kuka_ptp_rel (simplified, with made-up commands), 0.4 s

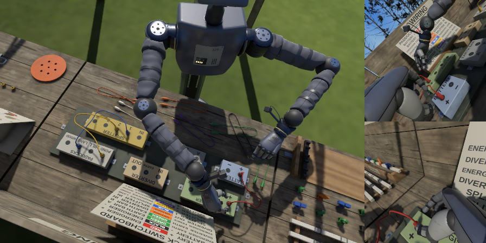R joints 78 10 -86 53 81 -32 58, 728 77 136, -3 70 -72, 100 0 -5, 16, tips 15 25 125, 15 69 126, 6 43 74, -10 40 66, -22 39 59. L joints 80 74 -90 117 84 -23 -7, 533 221 169, 32 -21 -92, -62 69 -37, 16, tips 15 -25 125, 15 -69 125, 6 -43 74, -10 -41 66, -22 -39 59. Torso joints 731. Base. Camera 812 -189 1081, -43 8 -90, 1 100 9

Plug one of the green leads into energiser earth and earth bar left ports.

R: PTP_REL {A1 0.39, A2 0.29, A3 0.17, A4 0.40, A5 0.06, A6 -0.44, A7 0.14}
R: GRIP(15.6)
L: PTP_REL {A1 -0.82, A2 -1.03, A3 1.24, A4 -5.43, A5 22.85, A6 -3.07, A7 -37.33}
L: GRIP(15.5)
